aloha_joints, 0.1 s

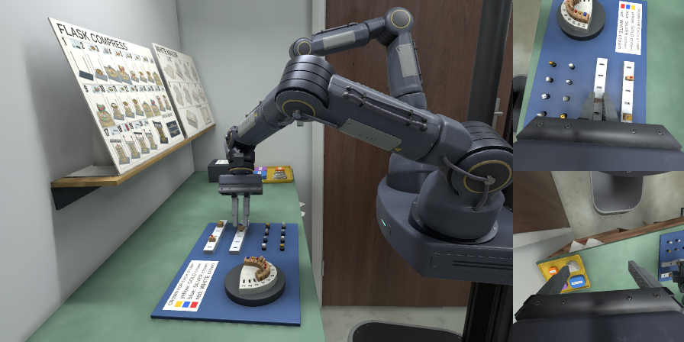R joints -9 10 5 97 -21 79 19, 410 -204 258, 0 0 -100, 0 100 0, 110. L joints 2 63 33 76 -71 92 -30, 537 159 45, -7 49 -87, 99 14 0, 14. Torso joints 474. Camera 325 804 368, 24 -93 -27, -97 -23 -5
[0.035, 1.103, 0.580, 1.321, -1.236, 1.605, -0.526, 0.13, -0.162, 0.178, 0.092, 1.685, -0.361, 1.383, 0.340, 1.00, 0.474]

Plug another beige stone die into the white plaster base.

[0.026, 1.063, 0.589, 1.320, -1.213, 1.634, -0.552, 0.00, -0.162, 0.178, 0.092, 1.685, -0.361, 1.383, 0.340, 1.00, 0.474]
